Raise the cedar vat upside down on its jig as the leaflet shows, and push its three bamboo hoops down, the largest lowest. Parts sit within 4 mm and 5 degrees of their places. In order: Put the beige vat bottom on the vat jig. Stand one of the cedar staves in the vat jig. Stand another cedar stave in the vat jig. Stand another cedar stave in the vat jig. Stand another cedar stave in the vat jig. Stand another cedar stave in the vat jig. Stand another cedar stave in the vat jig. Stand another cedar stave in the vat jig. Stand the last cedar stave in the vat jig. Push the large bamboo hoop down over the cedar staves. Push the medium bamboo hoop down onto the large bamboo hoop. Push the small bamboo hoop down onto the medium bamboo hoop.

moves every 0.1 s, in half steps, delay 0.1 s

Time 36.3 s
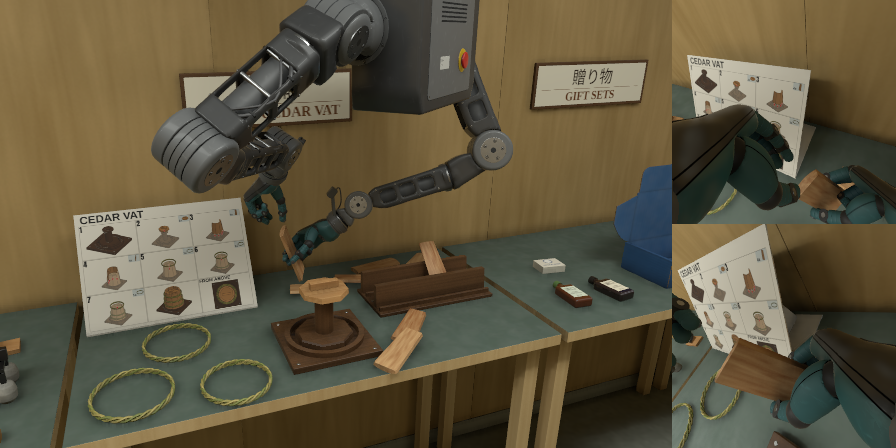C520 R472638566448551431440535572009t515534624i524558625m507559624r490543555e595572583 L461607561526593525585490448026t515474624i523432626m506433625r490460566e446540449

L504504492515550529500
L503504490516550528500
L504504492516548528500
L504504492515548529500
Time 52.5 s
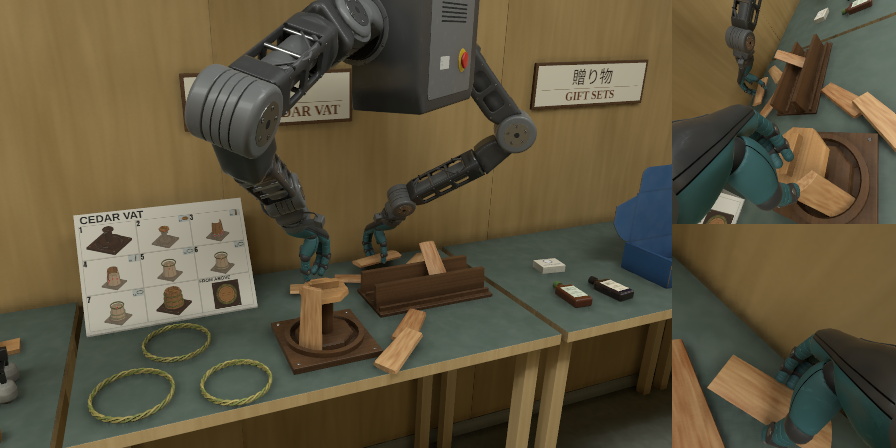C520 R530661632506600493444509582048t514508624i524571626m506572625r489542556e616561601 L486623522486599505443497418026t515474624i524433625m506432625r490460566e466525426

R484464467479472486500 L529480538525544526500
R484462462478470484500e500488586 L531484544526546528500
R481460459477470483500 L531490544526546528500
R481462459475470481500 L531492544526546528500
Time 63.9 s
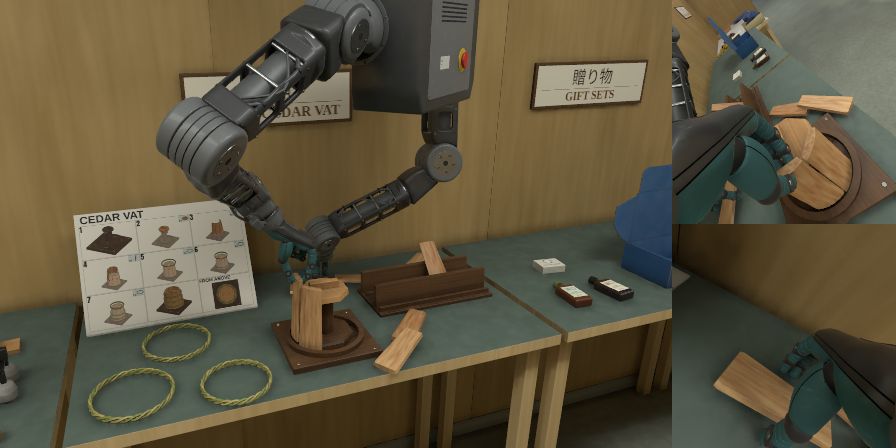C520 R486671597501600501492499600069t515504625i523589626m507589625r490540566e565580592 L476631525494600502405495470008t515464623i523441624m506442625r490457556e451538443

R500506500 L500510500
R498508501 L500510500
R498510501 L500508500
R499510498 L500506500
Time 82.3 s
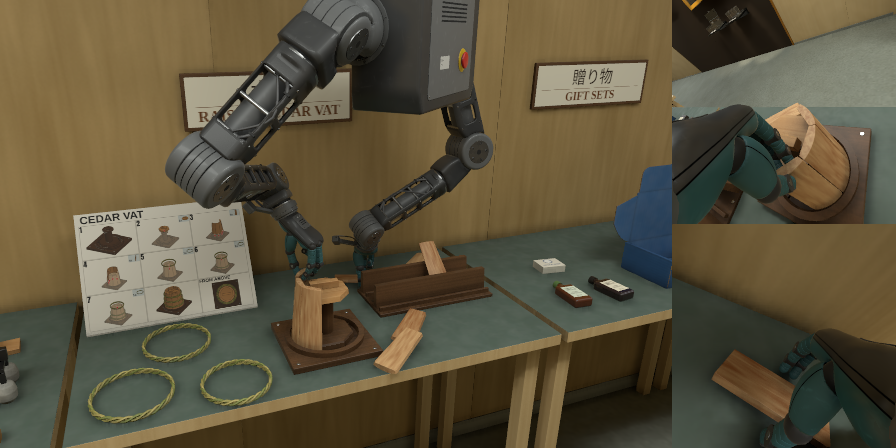C520 R519671612501600503507497600069t515505624i524589625m506589625r490540566e589576610 L478633537493600503411492544007t514464624i523442625m506442625r490457555e445554468

Rt500499500 L502508499
L502506499
hold
hold
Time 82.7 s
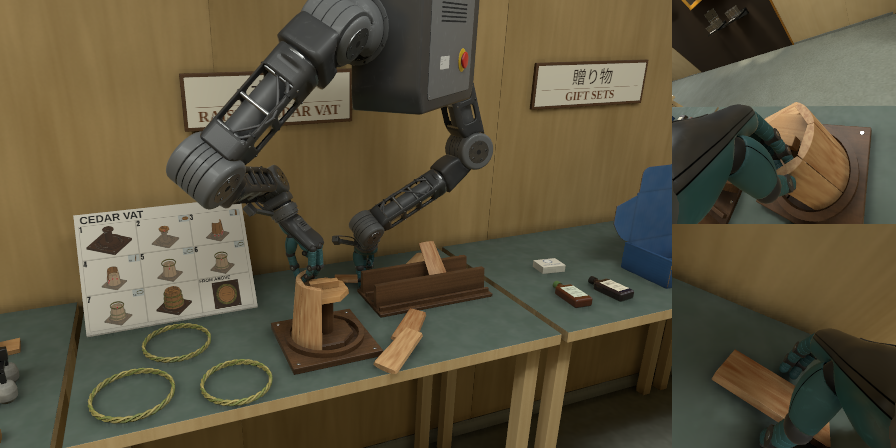C520 R519671612501600503507497600069t515505624i524589625m506589625r490540566e589576610 L478634537493600503411492545007t514464624i523442625m506442625r490457555e445555468

R500502500 Lt501481493i499509497m500510495
R500504500t500505500i500495500m500495500 Lt500487496i499506498m500507497
L497504500t500495499i500502499m500503499
R502504499502500499500i500495500m500495500 L496504501t500501500i500499500m500499500
Rt501506500i500495500m500495500 Lt500503500i500497500m500497500
Ri500495500m500495500 Lt500504500i500495500m499495500
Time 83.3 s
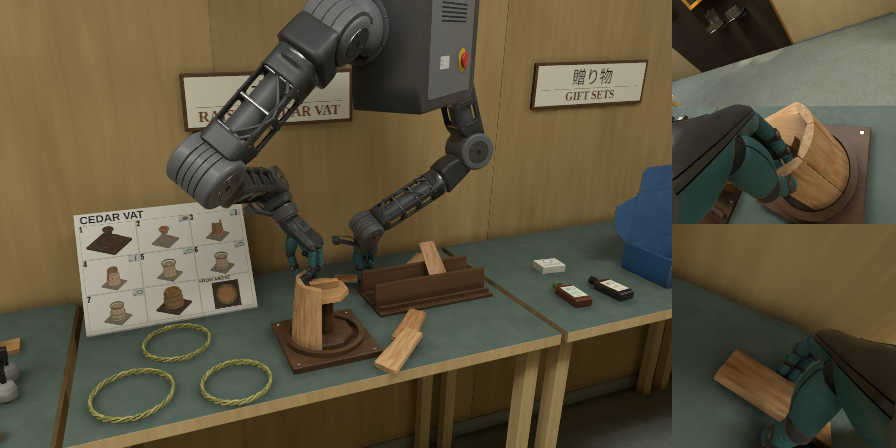C520 R519671612502600502507497600061t514506624i524583625m506583625r490540566e589576610 L478635537493600503411492544012t514467624i523440625m506441625r490457555e445555469

Ri500495500m500495500 L500500500t501505500i500494500m500493500r500502505
Rt501506500i500495500m500495500 Lm500495500r500501505
Ri500495500m500495500 Lm501498500r500500506
Rt501502500i500495500m500495500 Lr500501506
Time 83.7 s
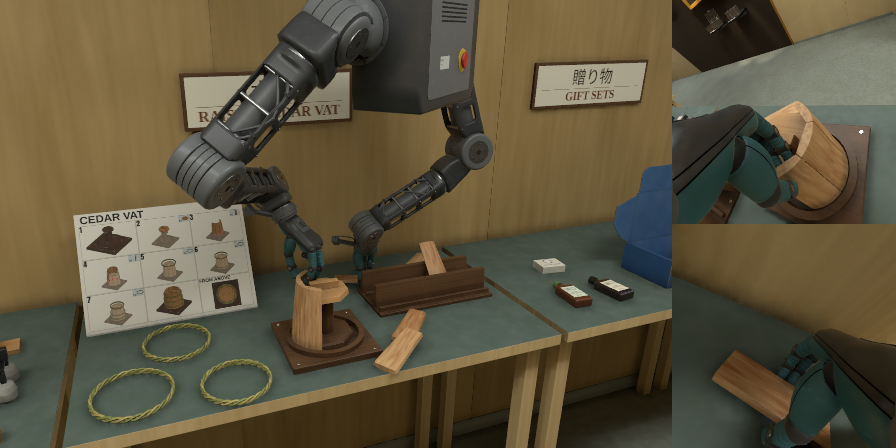C520 R519671612502600502507498600054t515508624i524577625m506577625r490540566e589576610 L478635537493600503411492544022t514471624i523435625m506434625r490458560e445555469

Ri500495500m500495500 Li501500500
Ri500495500m500495500 Lr500501503
Ri500495500m500498500
Ri500499500
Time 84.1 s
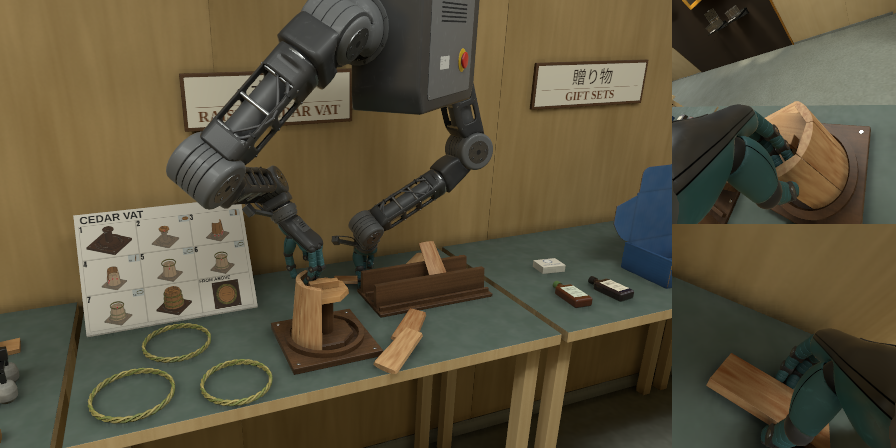C520 R519671612502600503507497600050t515506624i524571626m506572625r490540566e589576610 L478635537493600503411492544022t515472624i524435625m506435625r490460566e445555469

Rt501508500i500499499m500498499r500500499
Rt501513500i499497499m500496499r500500497
Rt501516500i499495499m500495499
Rr500500497
Ri500494499m500493498r500500497
R502504503t501515499
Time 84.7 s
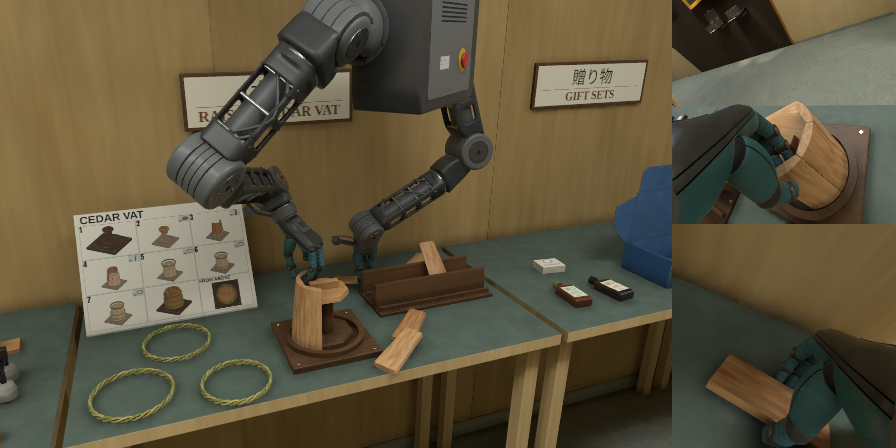C520 R519671612502600502507498600047t514509624i524570625m507572625r490540562e589576610 L478635537493600503411492544022t515472624i524435625m506435625r490460566e445555469

Rr500500497
Rm499494498
Rr500501497
hold
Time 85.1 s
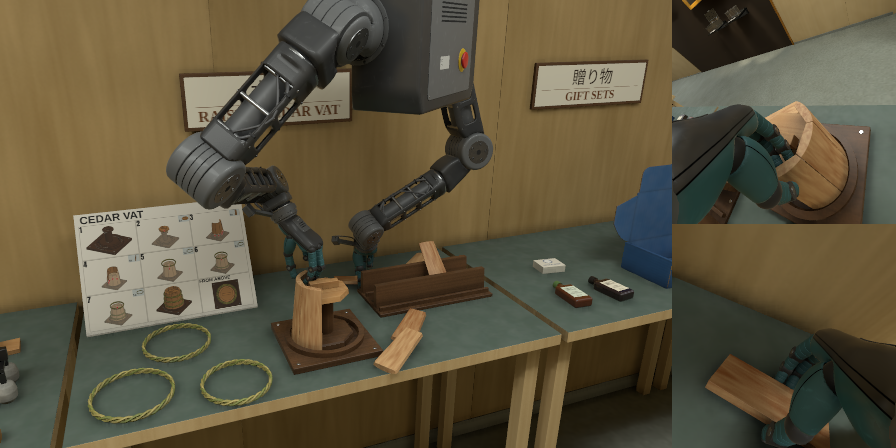C520 R519671612502600502507498600047t514508624i524570625m506571625r490541559e589576610 L478635537493600503411492544022t515472624i524435625m506435625r490460566e445555469

hold
R502502503t502515499r500501498 L500494500
R502498503 L502488499t500501500i500499500m500498500
R501490502 L502476499
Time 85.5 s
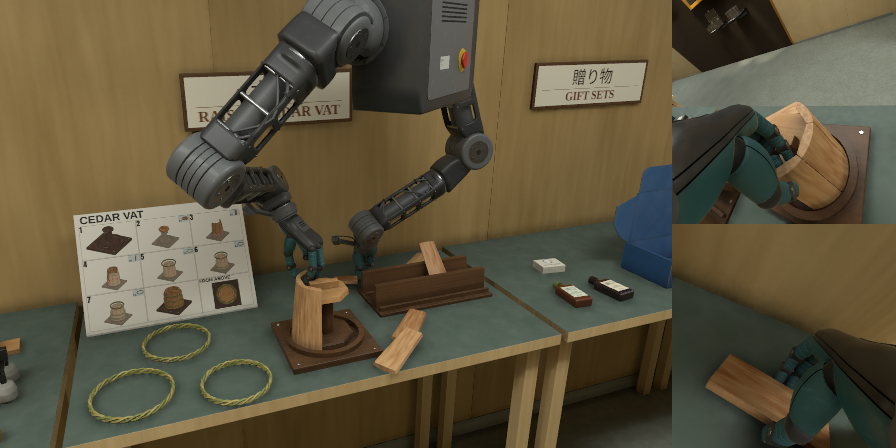C520 R519671612502600503507497600047t515509624i524570625m506571625r490542556e589576610 L478633537493600503411492544023t514472624i524434625m506434625r490460566e445554468

R500482500 L504468499t500502500i500498500
R500474500 L506472508505498496500
R501470502 L510484520509494488500
R503472500504496505500 L518490537516490478500
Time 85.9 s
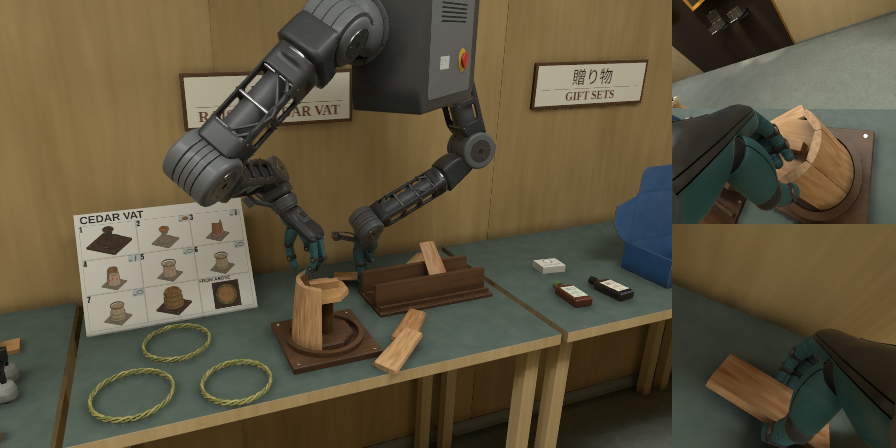C520 R519666612502600503507497600047t515509624i524570625m506571625r490542556e591575611 L480628540498600507409495542026t514474624i524433625m506433625r490460566e444553467

R503474498510490510500 L525486552521486469500
R505466494517484519500 L532484561526482462500
R505454494524478527500 L534482567531480458500
R507444490528472534500t500515499i499494499r500501500 L537482570533480457500
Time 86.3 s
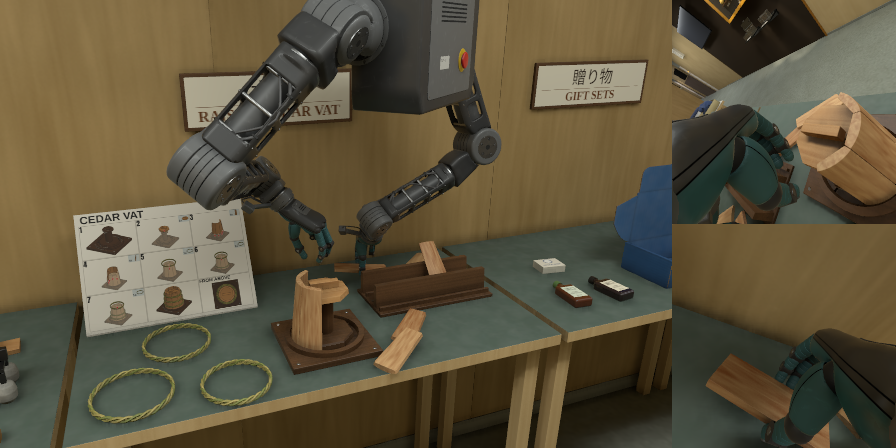C520 R519659612489599513498486599047t515509624i524570625m506571625r490542556e597572613 L486625551518595523406510532026t514474624i524433625m506433625r490460566e446555467

R509442488531470537500e536476533 L535482572533480457500
R509440485531470537500e528476534 L535484572531480458500
R509440485531470537500e523478533 L535484572531480458500
R508440484532470538500 L537486570533480457500
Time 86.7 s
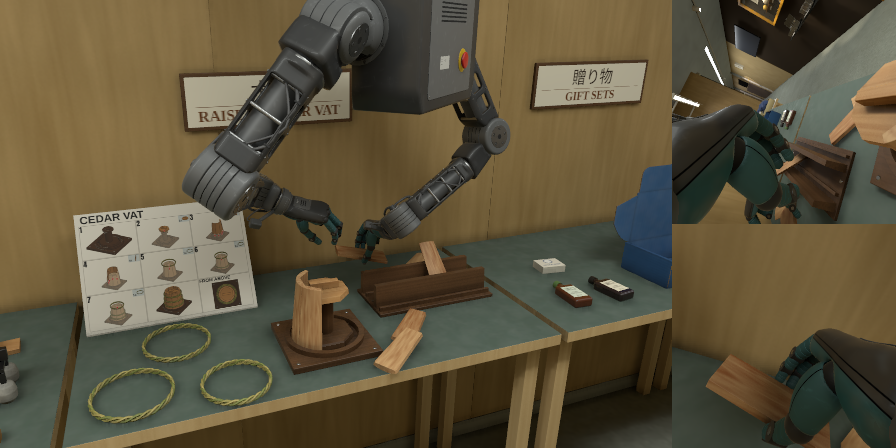C520 R520645609458586529482461590046t515509624i524570625m506571625r490543556e604568620 L495620568542576549409534523026t514474624i524433625m506433625r490460566e453561469

R508442484532470538500 L538486569533480457500
R509444483532470538500 L536486566529480460500
R509446483531468537500 L532488561528482464500
R507448482531470537500 L525492546520486474500
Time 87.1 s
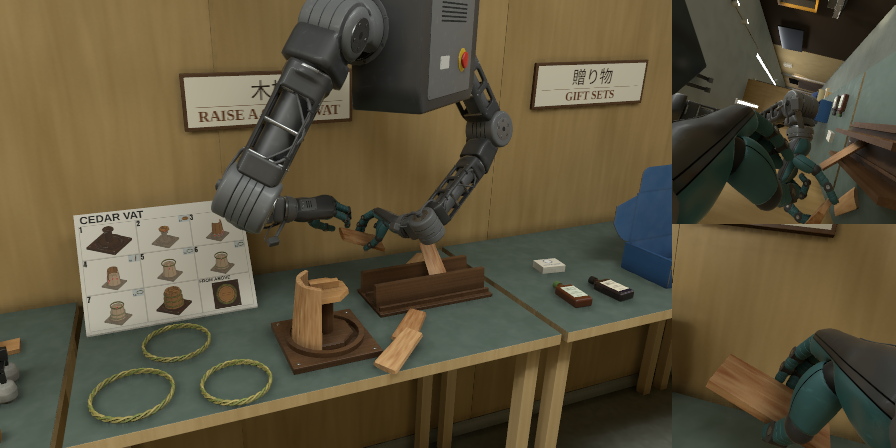C520 R520634606434568533477440577046t515509624i524570625m506571625r490543556e606565624 L501617580551554567417552521026t514474624i524433625m506433625r490460566e463570474

R506452485528474534500 L517494532514490482500
R505464486520480525500 L508496514
R504476492513486517500
hold
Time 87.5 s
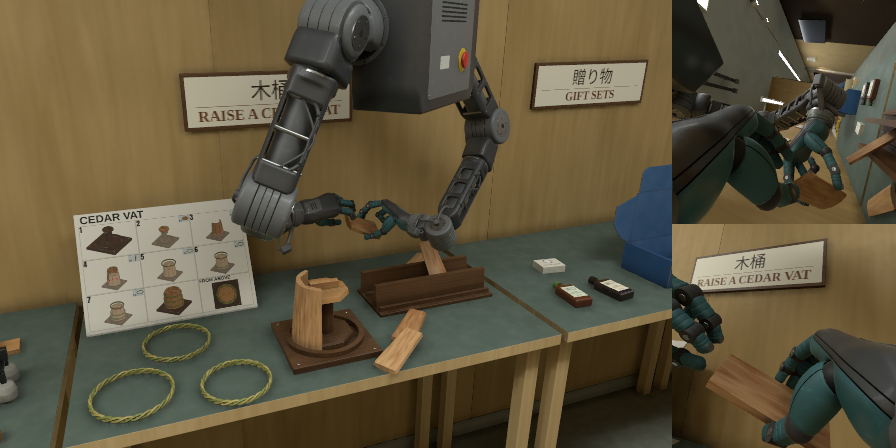C520 R521625604418548531479425562046t515509624i524570625m506571625r490543556e605564628 L504616585552546572421557520026t514474624i524433625m506433625r490460566e467572477

R499496498 L500502500500500500500
L500500500
hold
hold
L505504506504502502500
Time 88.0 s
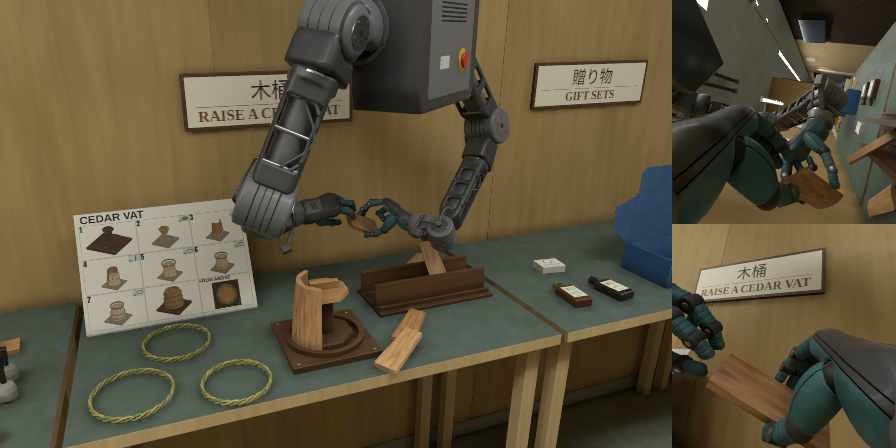C520 R521625604418548531480425562046t515509624i524570625m506571625r490543556e605564628 L504616585552546572421557521026t514474624i524433625m506433625r490460566e467572477

L508508514507504502500
L514512522507504502500
L516512523504502502500t501495500i500504500m500505500
Rt500514499m500494499 L514512522
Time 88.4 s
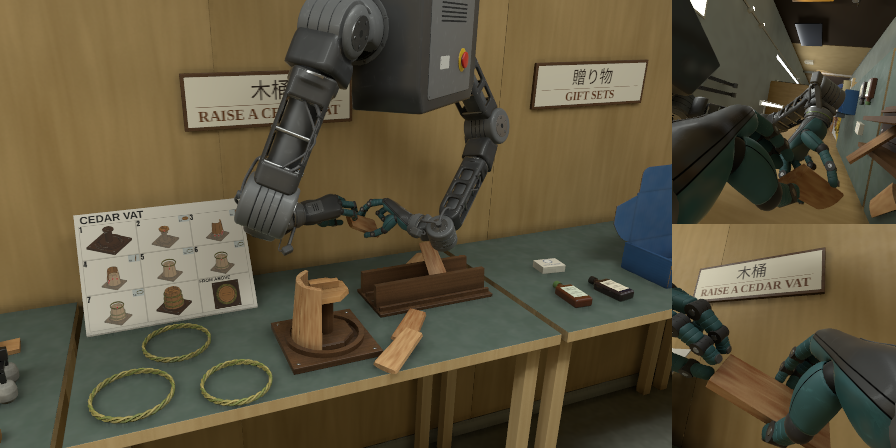C520 R521625604418548531480425562046t515509624i524570625m506571625r490543556e605564628 L506618588553544573421556525024t515473624i524433625m506434625r490460566e469574481

L509508515i500504500e498504517
L503504508t500495499i499502500m500503499
R500500500 Lt500501500i499500500m500501500
Lt500495499i499503499m500503499r500500499
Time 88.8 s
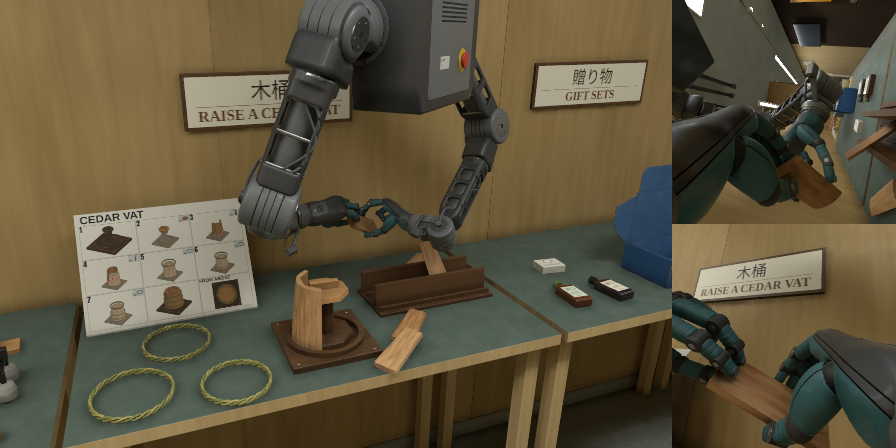C520 R521625604418548531480425562047t514509624i524570625m506572626r490543556e605564628 L507619590553544573420555525015t515468624i523437625m506439625r490460566e468574483

Lt500498500i500504500m500504500r500500501
Lm500504500r500500501
Lt500503501i501503501m500499501
Lt500501500i500501500m500501500
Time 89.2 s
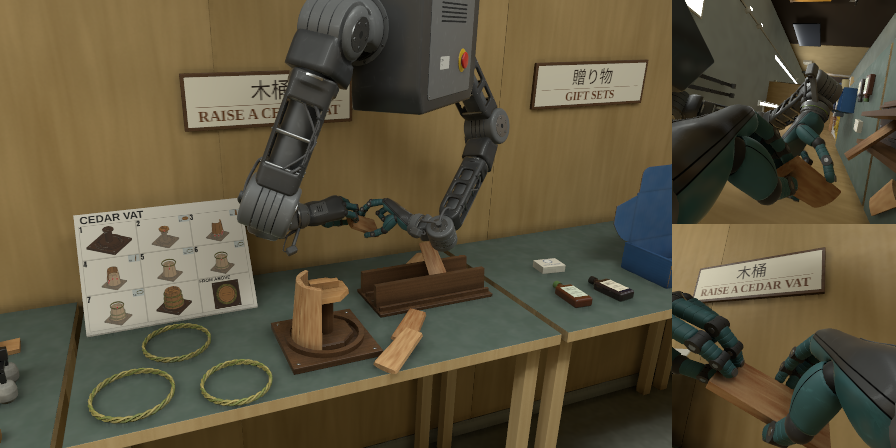C520 R521625604418548531480425562046t514509624i524570625m506572626r490543556e605564628 L508619590553544573420555525011t515467624i523440625m506441625r490460566e468574483

Lt501490497i499504498m500505498r500500498
Lt502481494i498508497m499509496r500500497
Lt502477492i498510496m499511495r500500497
Lt502479492r500500497
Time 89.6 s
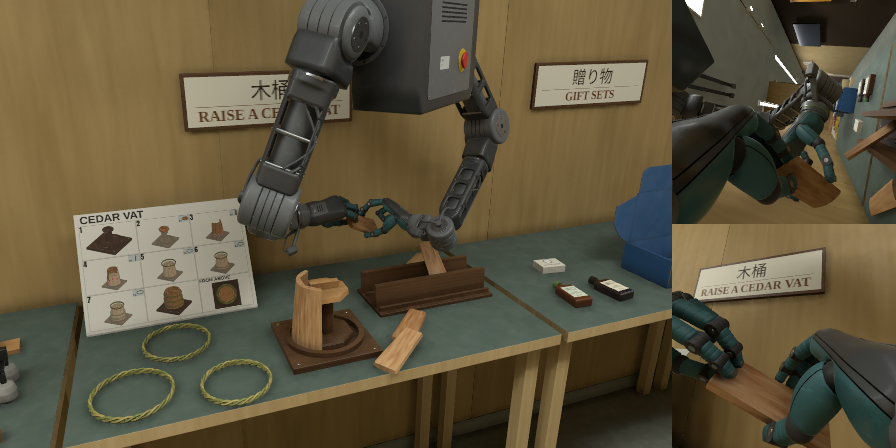C520 R521625604418548531479425562047t514509624i524570625m506572626r490543556e605564628 L508619590553544573420555525008t515464624i523442625m506442625r490460563e468574483

Lt502479492i499512496m499512494r500500497
Lr500500497
Li498511496r500500497
Lr500499497
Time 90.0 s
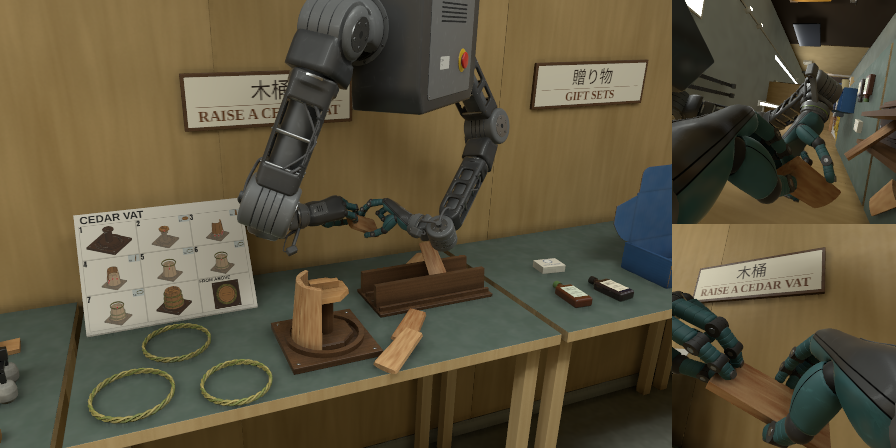C520 R521625604418548531480425563046t514509624i524570625m506572626r490543556e605564628 L508619590553544573420555525007t515465624i524442625m506442625r490459560e468574483

hold
Rt501510499i499496499m500495498
Rt500504500i500498500m500498500 Lr500499498
Rt500499500i500501500m500501500
Rt500497500i500503500m500503500
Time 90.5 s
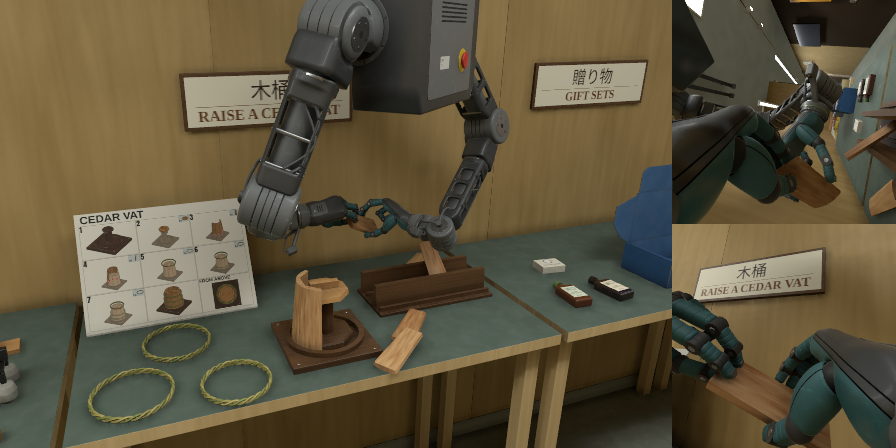C520 R521625604418548531480425563048t514508624i524571626m506572626r490543556e605564628 L508619590553544573420555525007t515465624i523442625m505443625r490458557e468574483

Rt500495500i500505500m500505500
Rt501488500i500518500m500518500r500498504
Rt501494500m500515499r500499505
Rt501501500m500510499r500499505
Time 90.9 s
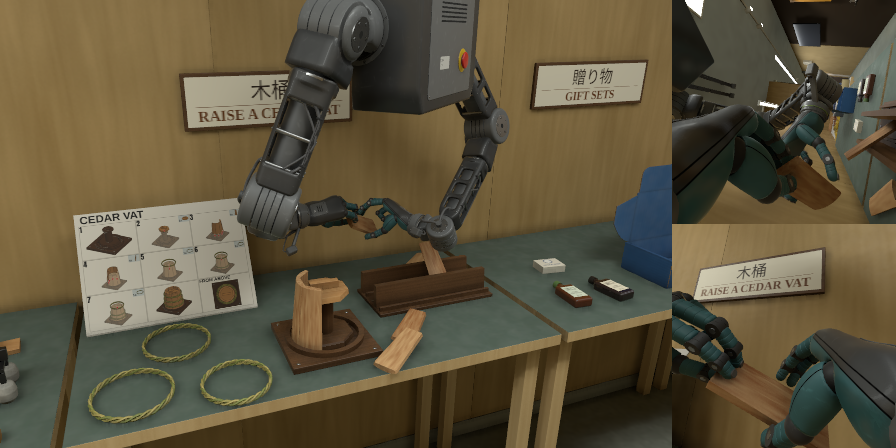C520 R521625604418548531480425562069t514499624i524584626m506585626r490542558e605564628 L507619590553544573420555525007t515465624i523442625m505443625r490458556e468574483

Rt500501500i500507499m500506499r500499505
R506496498r500499505
R515492496i500503500r500499504
R527486492
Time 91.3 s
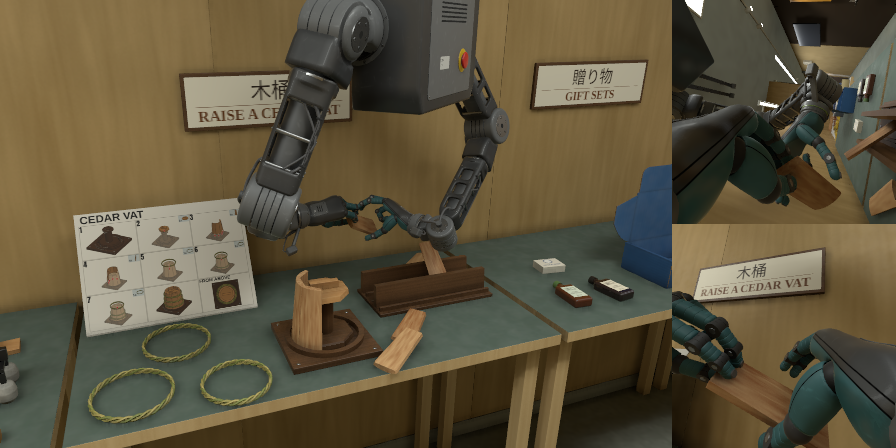C520 R521625603418548531480425563078t515500624i524593625m507593625r490541565e606564628 L507619590553544573420555525007t515465624i523442625m505443625r490458556e468574483

R531482491t500505500i500495500m500496500 L500500500501502502500
R525488496501502494500i500496500m500497500 L499496496499506506500
R515496506501508484500i500496500m500496500 L494488489499510511500
R508504517501514472500t500504500i500498500m500497500 L486482478494518522500
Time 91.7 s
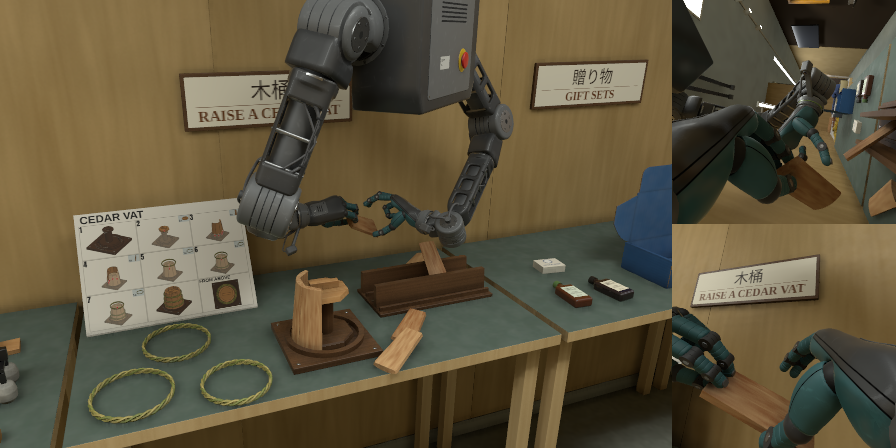C520 R527622603421552533477426563071t515504624i524590625m506590625r490540566e609561629 L507618589554546571419552527007t515465624i523442625m505443625r490458556e467574483

R511506524499520460500t501500500i500499500m500500501 L478478469492526529500
R514508532501524452500t501500500m500500501 L475482461490532536500
R516508533501526446500t500499500 L473490455491536540500
R516510533501528446500m500499499 L472498451489538541500
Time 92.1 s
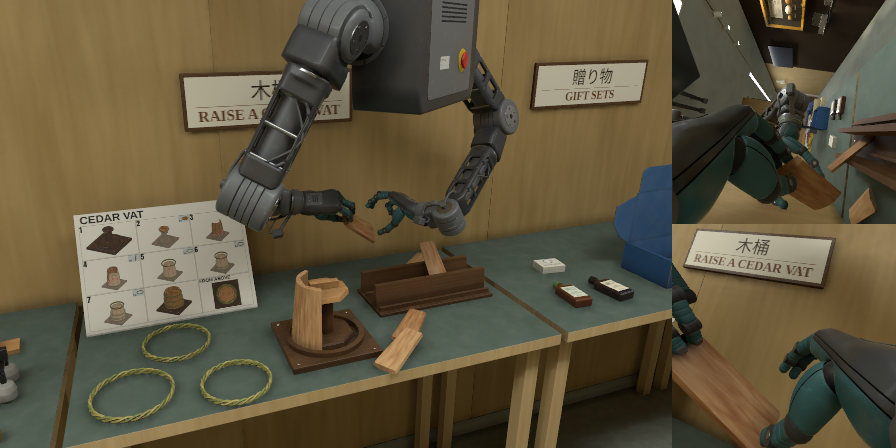C520 R530624608442570542467433566069t515505624i524589625m506589626r490540566e613558629 L503616583554560559416537539007t515465624i523442625m505443625r490458556e456568482

R514510535501528446500 L472502454489538541500
R514512535501528446500e499506486 L473506452489536541500
R512512536501528446500e493512485 L473510452489536541500
R512512536501528446500 L473512452489536541500
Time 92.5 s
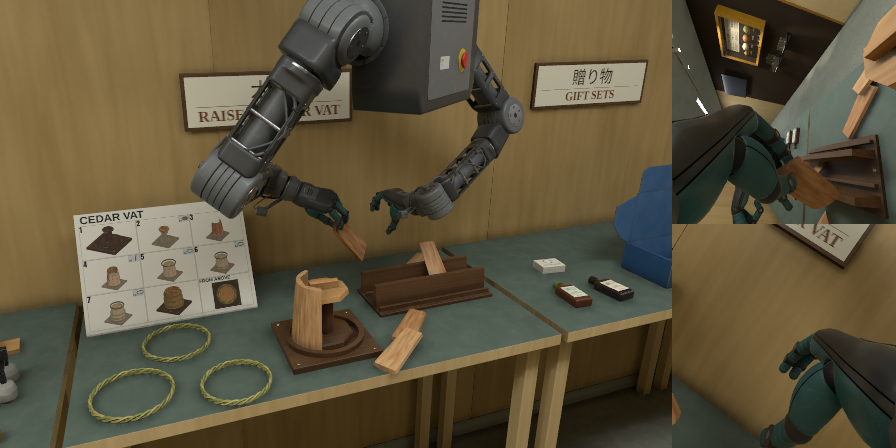C520 R535627615481584550457447573068t515505624i524589625m506588625r490540566e613558626 L498617572546579541421517558007t515465624i523442625m505443625r490458556e447562485

R514514535500526447500e494518466 L475514454489536541500
R520518535497518454500e503508468 L478514451487538543500
R526524538491506462500e511494491 L479516453487538543500
R539534541482488476500e523466540 L479518456489536541500
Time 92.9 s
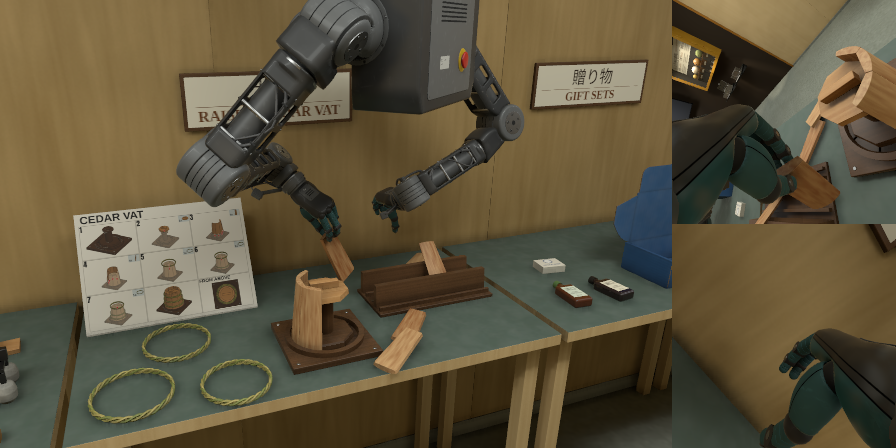C520 R539631622518585549453463580069t515505624i524589625m506589625r490540566e613560622 L492620562529593524436500577007t515465624i523442625m505443625r490458556e442558489

R549544543473474491500e531436582 L477518454489536541500
R560550545467462503500 L479518456489534539500
R560552545462458506500 L482516461490530536500
R560554542460456508500 L487512470492524526500t501479491m500511495r500499499
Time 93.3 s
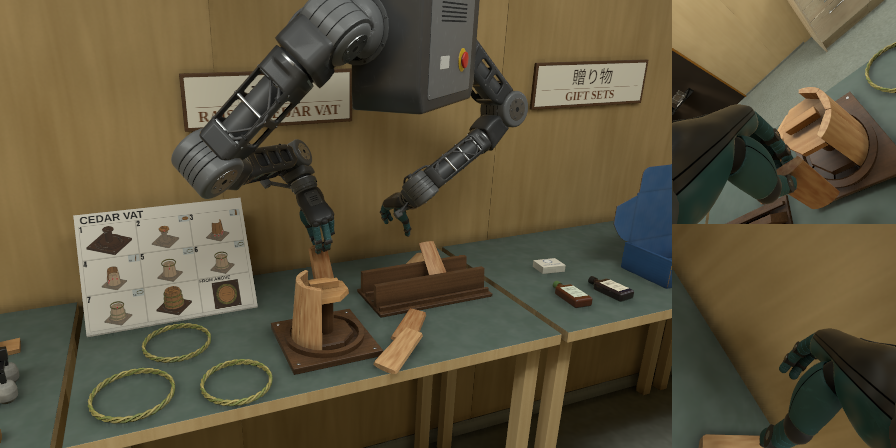C520 R549640630515592536436481575069t515505624i524589625m506589625r490540566e619544641 L487624552507599513457491590007t515465624i523442625m505443625r490458556e440557493

R556556540460456508500 L491506479496516518500
R552558538462458509500 L494502489497508510500
R547558535463460508500
R537546525471470505500 L500500500
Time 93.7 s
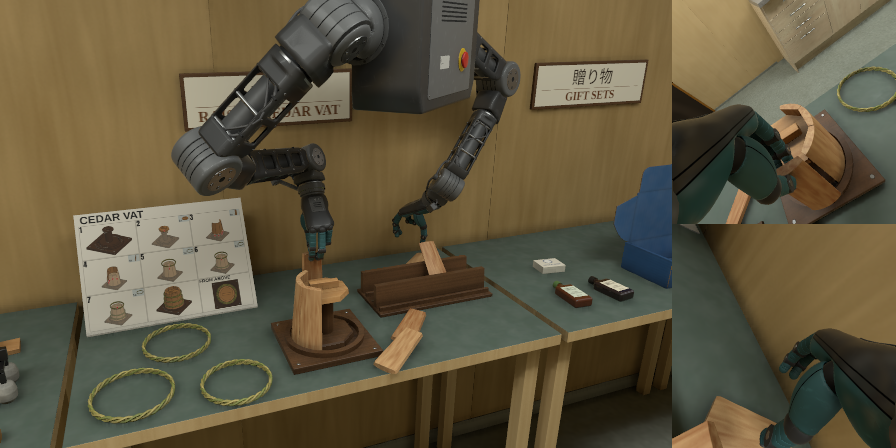C520 R560651638502599512418495556069t515505624i524589625m506589625r490540566e616530656 L484625549496599510468490594007t514465623i523442625m506442625r490457555e440556494

R524532514481480502500
R510516503490490500500
hold
R498500501
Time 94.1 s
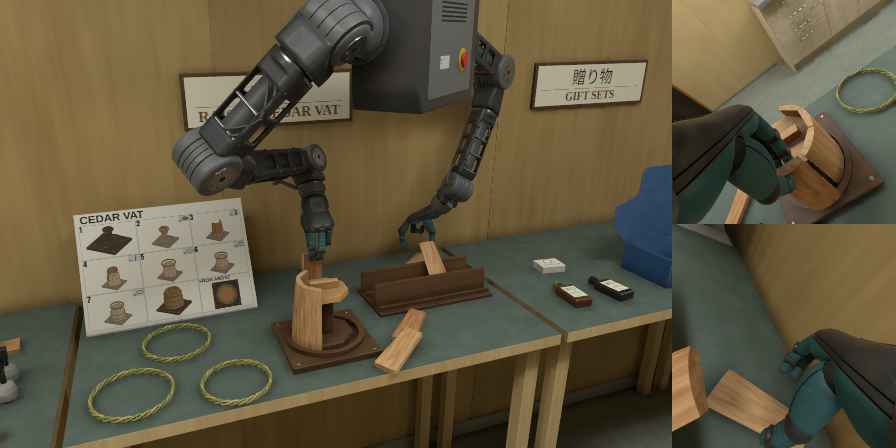C520 R564657640500600500411500546069t515505624i524589625m506589625r490540566e615529657 L485626549496599509468490594007t514465623i523442625m506442625r490457555e440556494

hold
hold
hold
R500514500 L504502495497500500500
R498530501 L507506490494500499500
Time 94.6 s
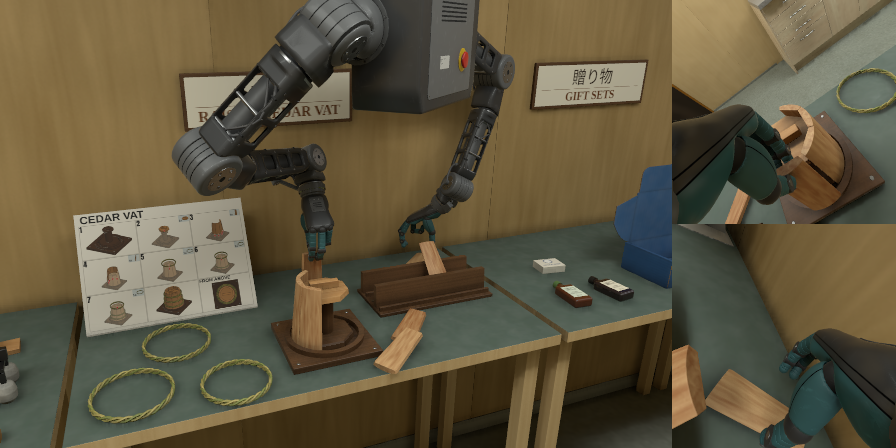C520 R564658640500600500411500546069t515505624i524589625m506589625r490540566e615530657 L485626548497600509468490594007t514465623i523442625m506442625r490457555e440556494

R498548501 L511512484493500500500
R498554501499500498500 L509516483493500500500
R499548498 L507514487
R499534498 L502510493
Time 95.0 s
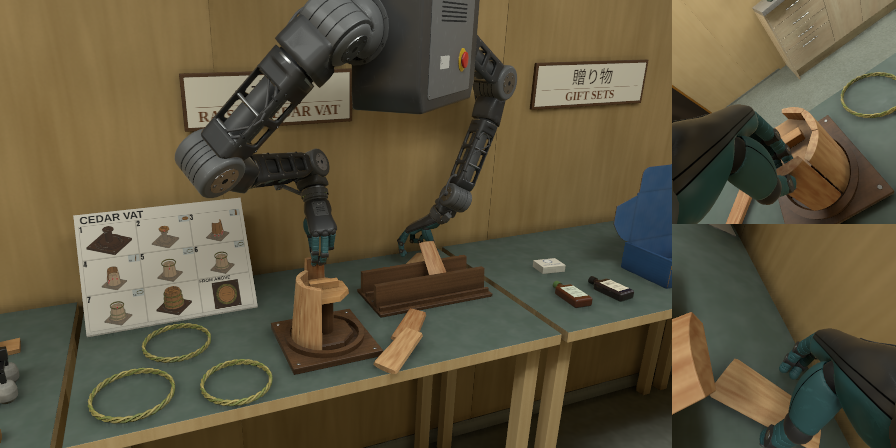C520 R564667640501600500411501546069t515505624i524589625m506589625r490540566e615538651 L487628545496600504468495594007t514465623i523442625m506442625r490457555e441558494

R500518500 L502506499498500501500
hold
L501500502500500500500
R500500500
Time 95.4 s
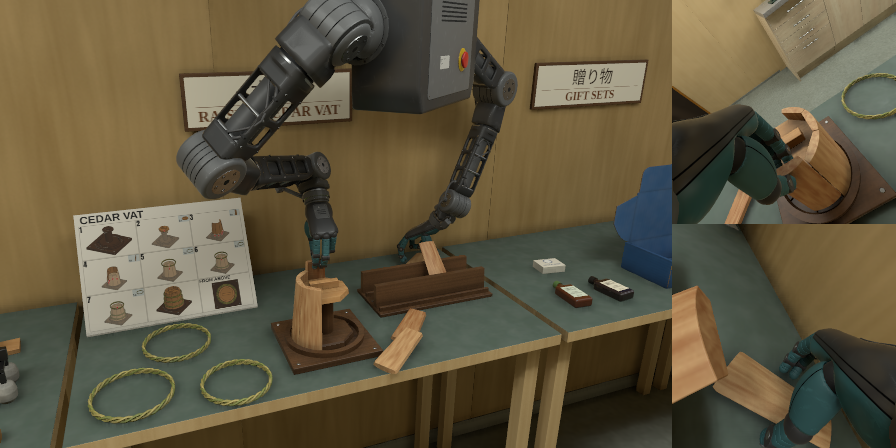C520 R564670640501600500411501546069t515505624i524589625m506589625r490540566e615540650 L487629545496600504468495594007t514465623i523442625m506442625r490457555e441558494

hold
L500502500
L500506500
L499508498
L500510500
L500510500
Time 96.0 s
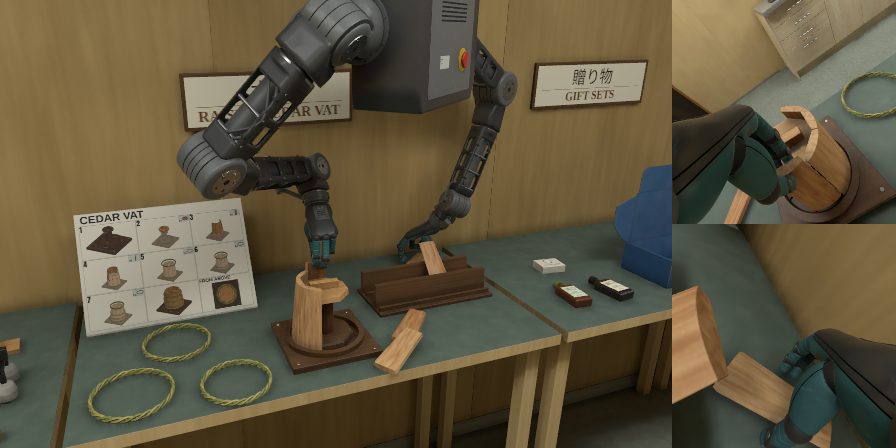C520 R564670640501600500411501546069t515505624i524589625m506589625r490540566e615540650 L487630545496600504468495594007t514465623i523442625m506442625r490457555e442558494

L502510499503502500500
R500502500 L500508497
R500506500 L500508497
R500508500 L500510497501500502500
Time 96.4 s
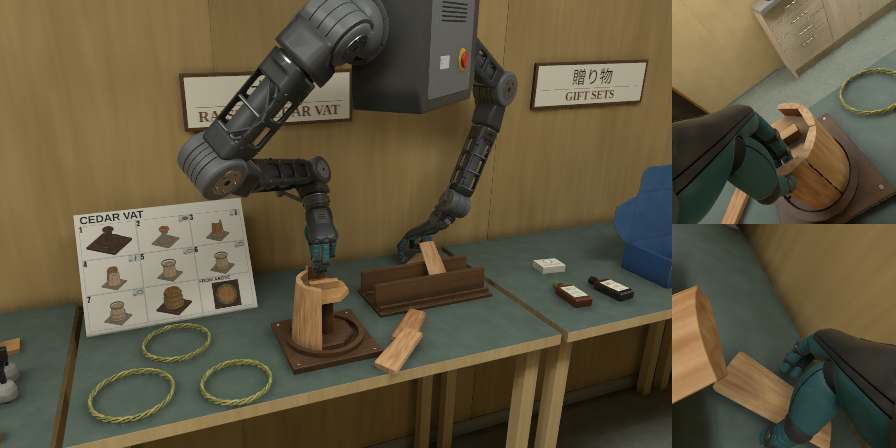C520 R564670640501600500411501546069t515505624i524589625m506589625r490540566e615540650 L487632545496600505468494595007t514464623i523442625m506442625r490457555e442559494

R500510500 L500510497
R499510498 L500508497503498500500
R500500500m500501501 L500498500500500500500
Rt500501500 L500494500
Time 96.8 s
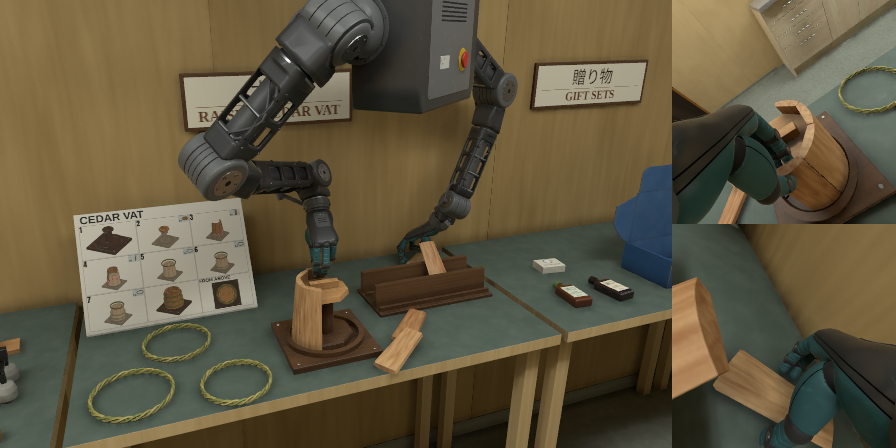C520 R564671641501600500411501546069t515504624i524588625m506588625r490540566e615540649 L487634544495600506468493594007t514464623i523442625m506442625r490457555e442559493

hold
hold
hold
hold
R499504498501498502500 Lt501481493i499510496
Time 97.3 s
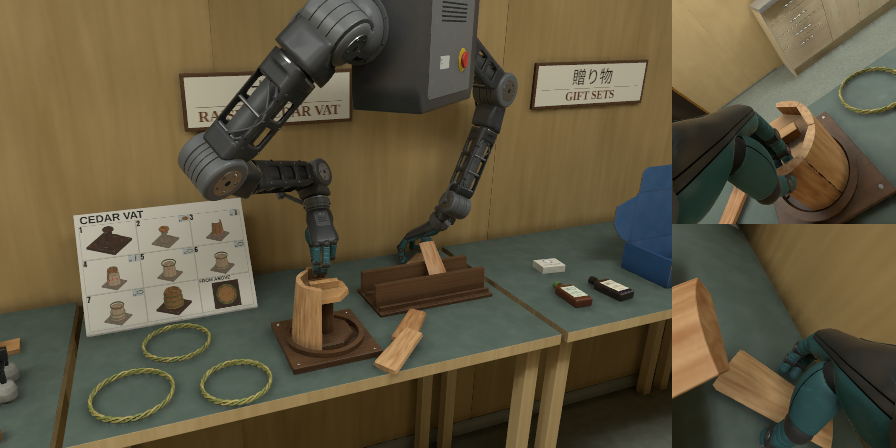C520 R564671641500600500411500546068t515505624i524589625m507588625r490540566e615540649 L487633545495600506469493595007t514465623i523442625m506442625r490457555e442559494

R500506497502498503500t500506500i500495500m500495500 Lt501487496i500507498m500508497
Rt500506500 L498500501t500496499i500502499m500503499
R502508499i500495500m500495500 L498500501t500501500i499499500m500499500
Rt500506500i500495500m500495500 Lt500502500i500496500m499497500
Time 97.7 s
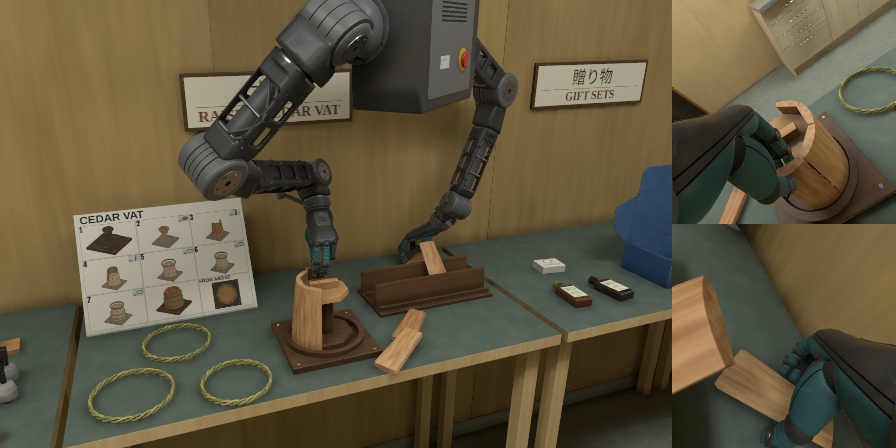C520 R564671640500600501411500545062t515506624i524584625m507584625r490540566e615541649 L487633545495600506469493595010t514466624i523442625m506442626r490457555e442559494

Ri500495500m500495500 L498500501t500504499i500495500m500495499
Ri500495500 Lt500505500i500494500m500493500r500502504
Ri500495500m500495500 Lt500504500i500496500m500495500r500503506
Rt500507500i500495500m500495500 Lr500503507
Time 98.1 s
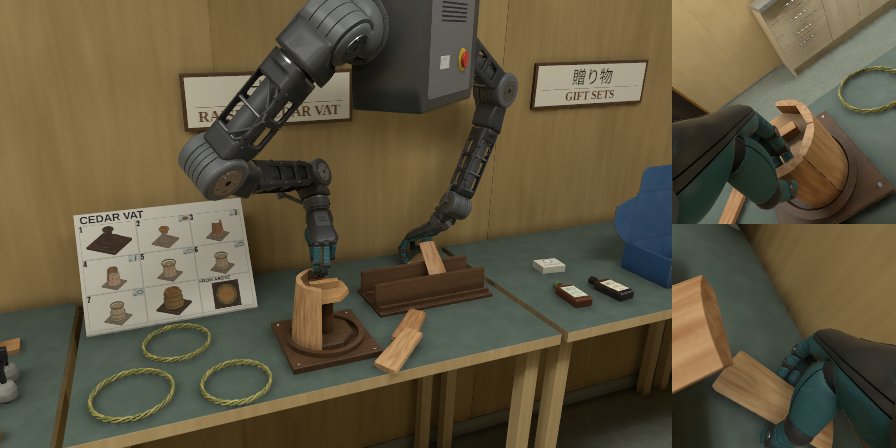C520 R564671640500600501411500545058t515505624i524578625m507581625r490540566e615541649 L487633545495600506469493595021t514471624i523435625m506435625r490459559e442559494

Ri500495500 Lt501500501r500501506
Rt500503500i500495500m500495500 Lt501500501r500500504
Rt500503501i500495500m500495500 Lr500500503
Ri500495500m500495500
